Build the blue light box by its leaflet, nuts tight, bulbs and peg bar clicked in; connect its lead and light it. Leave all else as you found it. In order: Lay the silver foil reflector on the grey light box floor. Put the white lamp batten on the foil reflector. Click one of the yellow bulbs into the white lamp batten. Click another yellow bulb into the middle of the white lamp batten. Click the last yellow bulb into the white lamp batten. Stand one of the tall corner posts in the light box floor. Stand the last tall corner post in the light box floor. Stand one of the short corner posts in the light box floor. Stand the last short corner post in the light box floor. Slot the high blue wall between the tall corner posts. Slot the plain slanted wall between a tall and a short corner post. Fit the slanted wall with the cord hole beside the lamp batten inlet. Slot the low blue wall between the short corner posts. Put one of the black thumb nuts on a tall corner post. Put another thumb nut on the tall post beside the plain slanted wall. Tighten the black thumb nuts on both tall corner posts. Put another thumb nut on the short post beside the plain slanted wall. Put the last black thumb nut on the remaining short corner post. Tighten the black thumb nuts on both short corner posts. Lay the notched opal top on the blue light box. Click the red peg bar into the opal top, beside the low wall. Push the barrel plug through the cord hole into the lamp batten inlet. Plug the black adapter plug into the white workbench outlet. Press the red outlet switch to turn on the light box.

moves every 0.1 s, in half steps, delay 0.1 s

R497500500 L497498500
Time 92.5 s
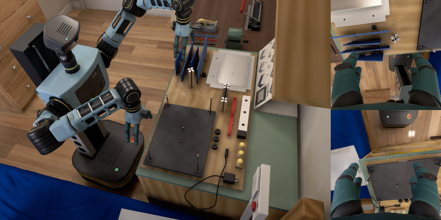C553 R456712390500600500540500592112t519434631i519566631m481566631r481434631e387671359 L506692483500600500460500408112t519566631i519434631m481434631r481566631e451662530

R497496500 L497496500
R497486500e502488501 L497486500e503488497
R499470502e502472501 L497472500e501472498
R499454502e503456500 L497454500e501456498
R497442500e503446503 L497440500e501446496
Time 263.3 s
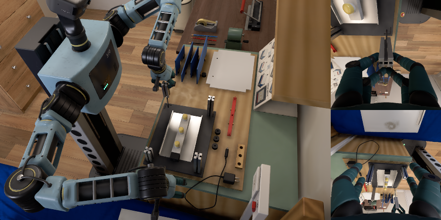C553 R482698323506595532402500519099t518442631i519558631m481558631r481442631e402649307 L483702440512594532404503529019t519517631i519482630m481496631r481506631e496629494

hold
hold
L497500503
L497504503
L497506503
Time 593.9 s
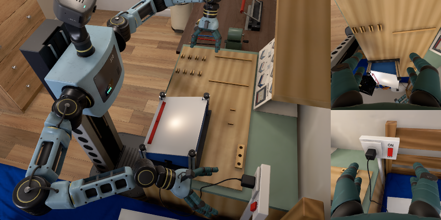C553 R517700318588547488486500401112t519434631i519566631m481566631r481434631e394670310 L531696487486593467592500460100t519558631i519442631m481442631r481558631e477667545

hold
hold
hold
hold
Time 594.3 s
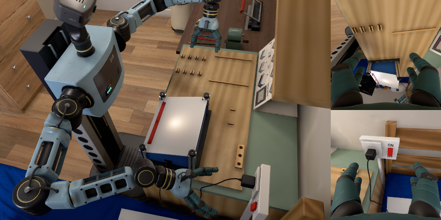C553 R517700318588547488486500401112t519434631i519566631m481566631r481434631e394670310 L531696487486593467592500460100t519558631i519442631m481442631r481558631e477667545

done
